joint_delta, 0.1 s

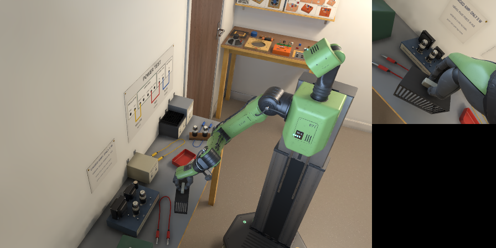R joints -2 36 122 -105 68, 410 -388 160, -1 -3 -100, 46 -89 3, 9, tips 15 34 124, 24 59 126, 7 59 126, -10 43 55. Torso joints 773. Base. Camera 1237 104 1300, -67 -40 -63, -54 84 4

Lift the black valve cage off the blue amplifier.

R466489464573507491t500513496i499495498m500494497r500500500 B500500500
